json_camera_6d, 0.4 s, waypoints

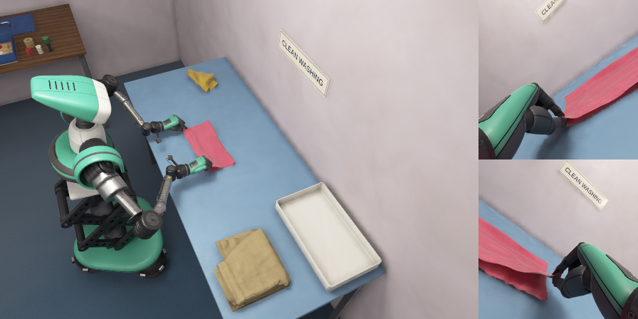R -150 33 1870, 58 24 78, 68 -68 -29, 0, tips 13 41 123, 17 49 124, 6 45 63, -10 43 56, -22 42 51. L -309 -178 2073, 58 23 78, -67 68 29, 0, tips 15 -38 126, 17 -51 125, 6 -45 63, -10 -43 56, -22 -42 51. Base. Camera 2320, 2 -63 -77
{"right": {"position": [-0.150, 0.033, 1.870], "rotation": [-0.456, -0.697, 0.553, 0.677, -0.675, -0.293], "gripper": 0.000, "thumb": [0.013, 0.041, 0.123], "index": [0.017, 0.049, 0.124], "middle": [0.006, 0.045, 0.063], "ring": [-0.010, 0.043, 0.056], "little": [-0.022, 0.042, 0.051]}, "left": {"position": [-0.309, -0.178, 2.073], "rotation": [0.465, 0.692, -0.552, -0.669, 0.683, 0.294], "gripper": 0.000, "thumb": [0.015, -0.038, 0.126], "index": [0.017, -0.051, 0.125], "middle": [0.006, -0.045, 0.063], "ring": [-0.010, -0.043, 0.056], "little": [-0.022, -0.042, 0.051]}, "base": [0.000, 0.000, 0.000]}

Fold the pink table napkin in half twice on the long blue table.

{"right": {"position": [-0.151, 0.034, 1.871], "rotation": [-0.455, -0.698, 0.553, 0.676, -0.675, -0.295], "gripper": 0.000, "thumb": [0.020, 0.070, 0.108], "index": [0.023, 0.021, 0.107], "middle": [0.006, 0.044, 0.064], "ring": [-0.010, 0.042, 0.056], "little": [-0.021, 0.042, 0.051]}, "left": {"position": [-0.311, -0.178, 2.073], "rotation": [0.465, 0.692, -0.552, -0.669, 0.683, 0.294], "gripper": 0.000, "thumb": [0.020, -0.078, 0.105], "index": [0.024, -0.016, 0.104], "middle": [0.006, -0.044, 0.063], "ring": [-0.010, -0.043, 0.056], "little": [-0.021, -0.042, 0.051]}, "base": [0.000, 0.000, 0.000]}
